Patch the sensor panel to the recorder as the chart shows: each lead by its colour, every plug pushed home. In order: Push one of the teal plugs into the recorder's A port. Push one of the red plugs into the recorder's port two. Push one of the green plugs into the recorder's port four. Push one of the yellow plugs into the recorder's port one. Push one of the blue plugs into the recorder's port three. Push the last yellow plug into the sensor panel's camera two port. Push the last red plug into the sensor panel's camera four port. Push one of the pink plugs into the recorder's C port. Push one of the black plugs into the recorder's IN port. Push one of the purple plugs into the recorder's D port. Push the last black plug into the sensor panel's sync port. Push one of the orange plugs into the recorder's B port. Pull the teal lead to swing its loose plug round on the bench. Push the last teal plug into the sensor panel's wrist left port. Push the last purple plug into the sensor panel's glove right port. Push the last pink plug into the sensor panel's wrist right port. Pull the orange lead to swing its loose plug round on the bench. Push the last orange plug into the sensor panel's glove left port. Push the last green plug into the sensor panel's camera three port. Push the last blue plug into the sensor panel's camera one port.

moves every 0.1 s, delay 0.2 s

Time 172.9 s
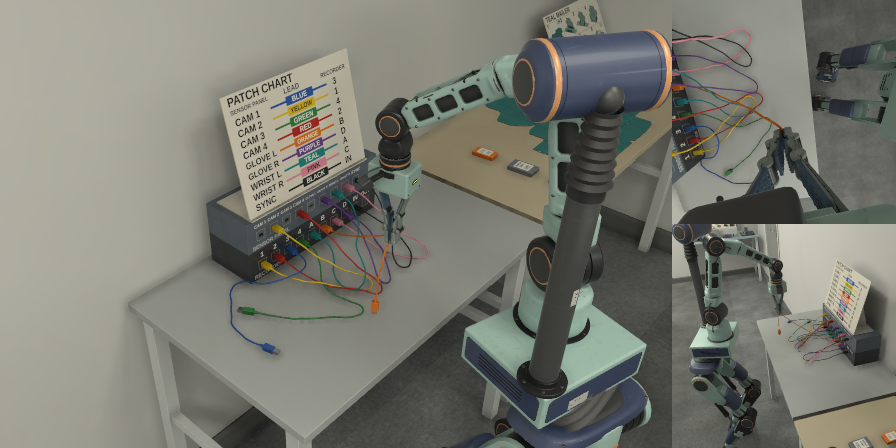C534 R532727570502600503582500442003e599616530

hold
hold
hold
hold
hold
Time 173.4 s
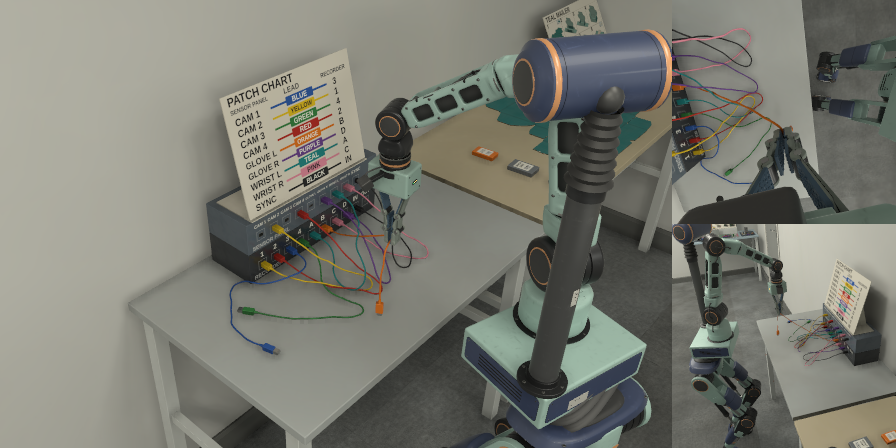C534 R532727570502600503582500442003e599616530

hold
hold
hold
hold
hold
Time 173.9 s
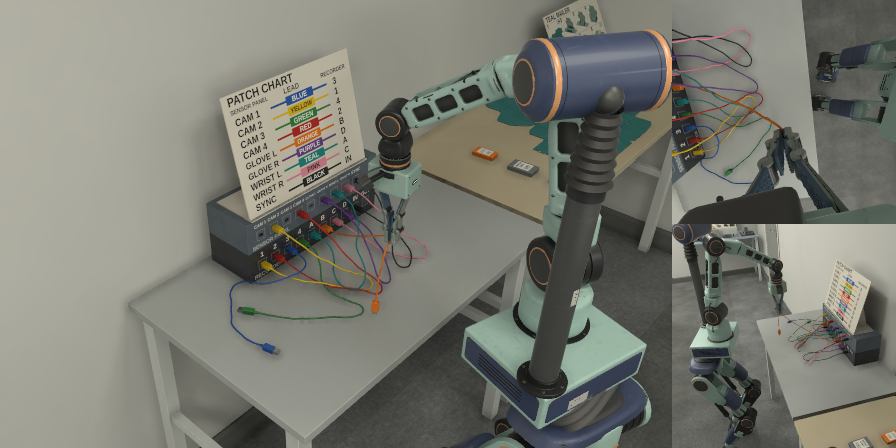C534 R532727570502600503582500442003e599616530

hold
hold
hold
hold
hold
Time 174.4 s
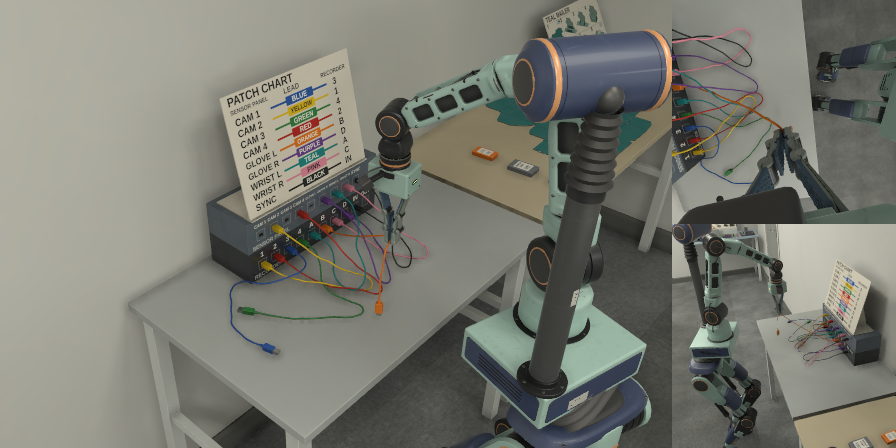C534 R532727570502600503582500442003e599616530

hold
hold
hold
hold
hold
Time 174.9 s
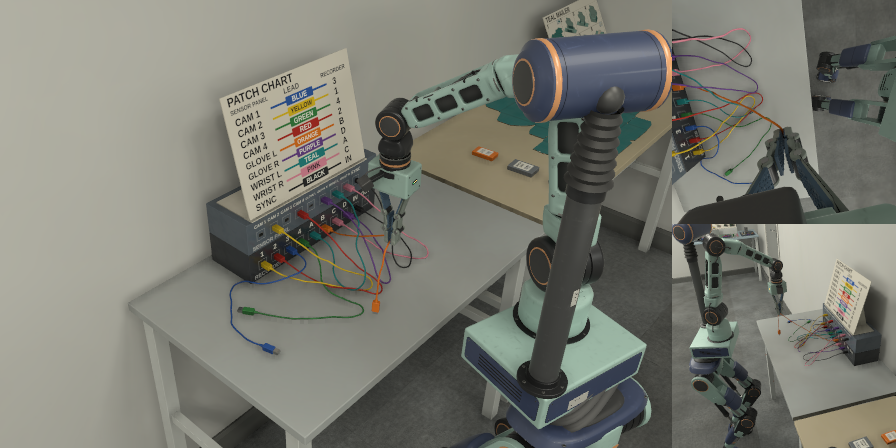C534 R532727570502600503582500442003e599616530

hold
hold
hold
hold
R502512501500501500500
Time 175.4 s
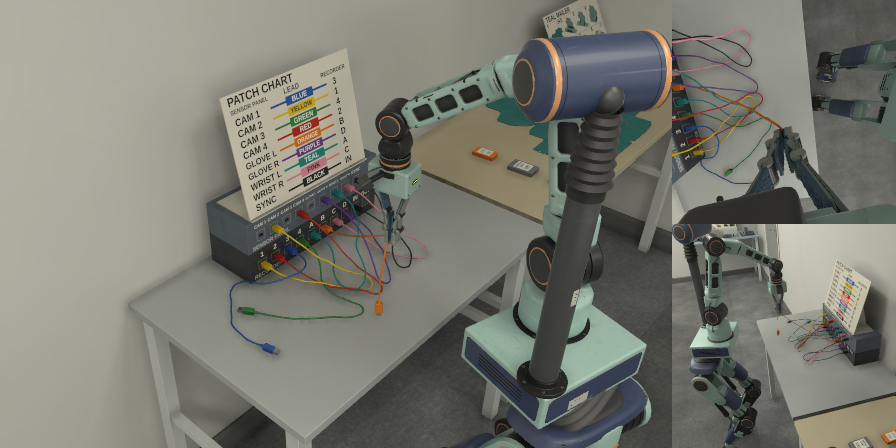C534 R532727570502600503582500442003e599616530

R504525503500503500500e497503517
R506529506
R508527510500502500500
R513524515
R518522522
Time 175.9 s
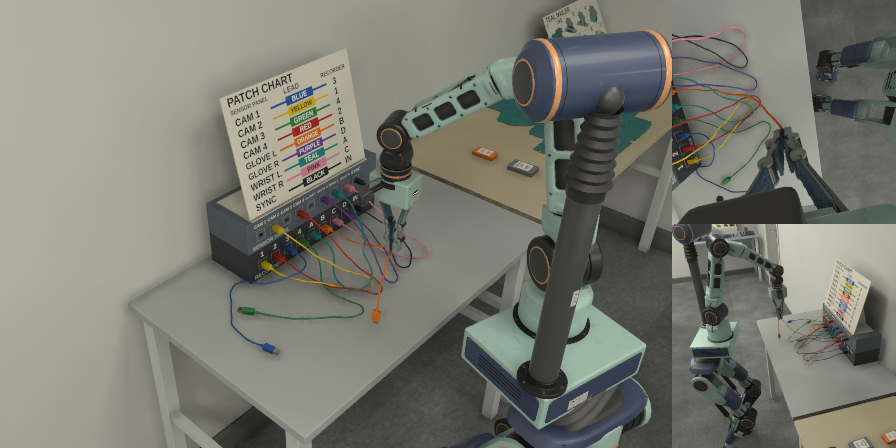C534 R534735572503600502580499440003e598617536

R522521528
R523522530
R522526528
R520530524
R517533520
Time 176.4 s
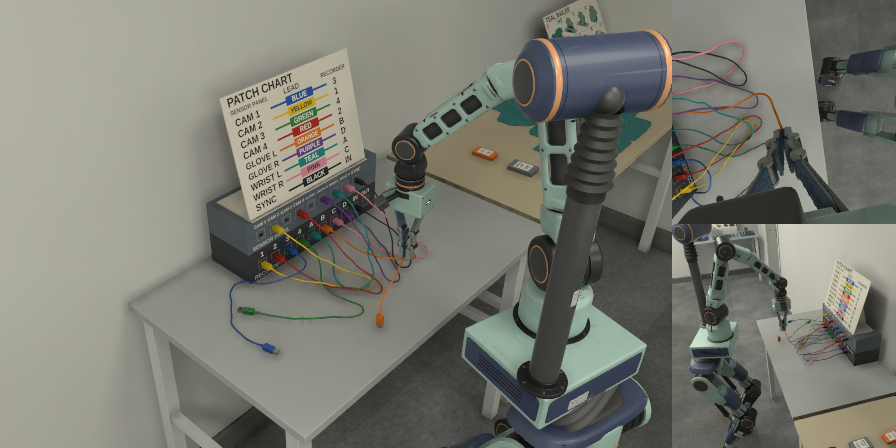C534 R542746582503600502579499439003e597620546

R514533517
R511533514e496514528
R508532511
R506531509
R504527506501500501525
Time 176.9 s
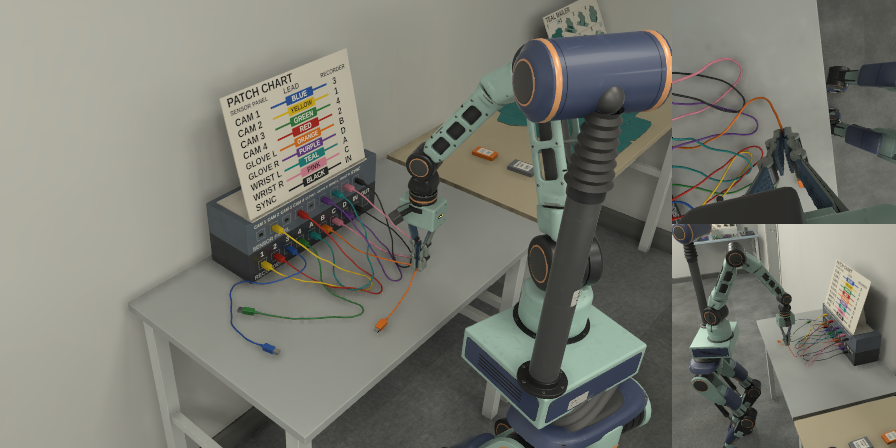C534 R552765594503600502579499439003e596626562

R502516503
R501505501
R500500500
hold
hold
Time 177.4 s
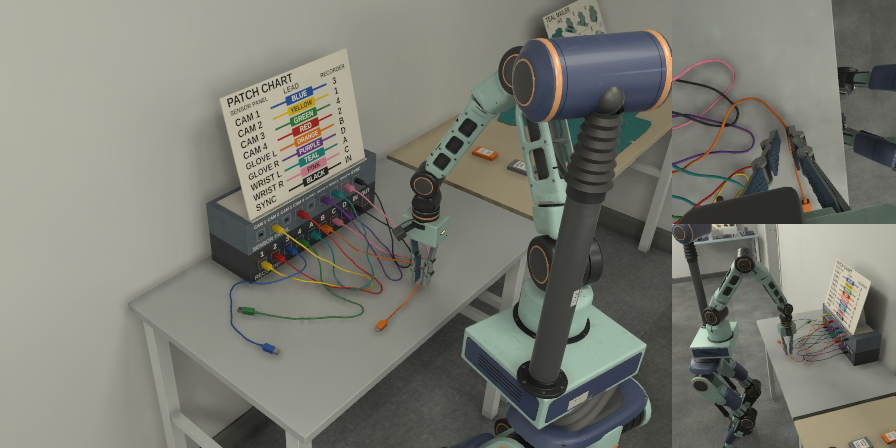C534 R554776596502600502579500439023e592632570

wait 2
R500499500
R500492500
R500484500500499499500
R500471500501495498500
R499461500503490498500
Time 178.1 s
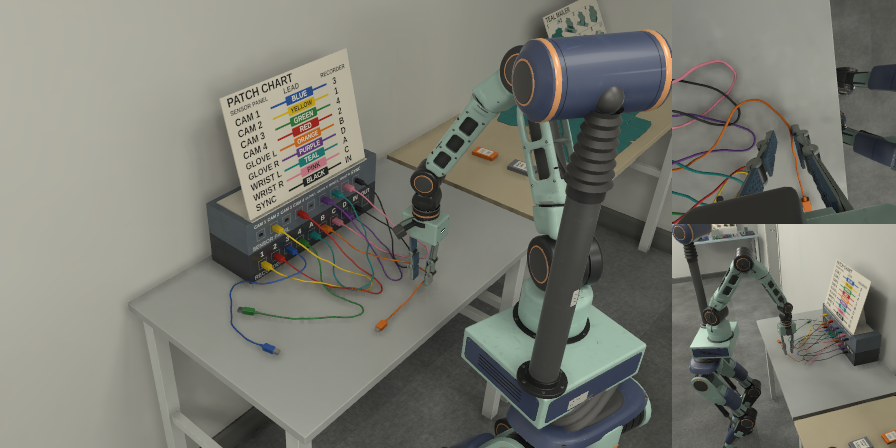C534 R554775596502600503579500439028e593631569

R497457496504480498500
R493461491504472498500
R490470489504468498500
R489480488504469498500
R493490492502481499500
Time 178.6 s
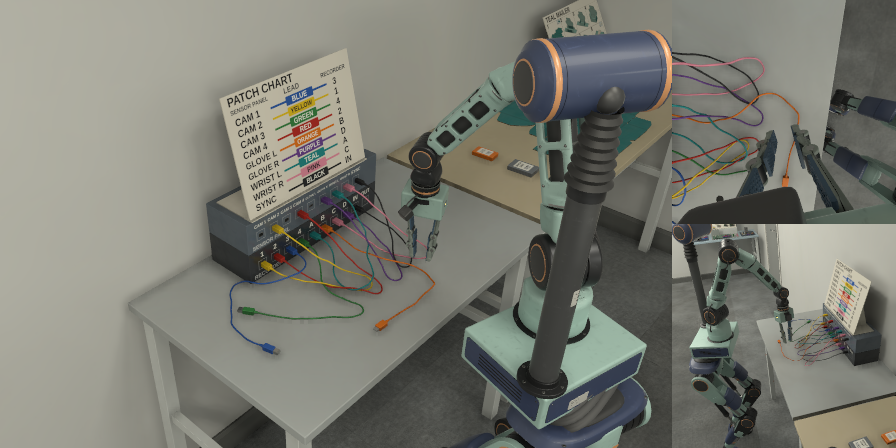C534 R552755595503600509593500464028e599622552

hold
R499501500499499500500
hold
R499501499500498500500
R496505493498489500500e504502508
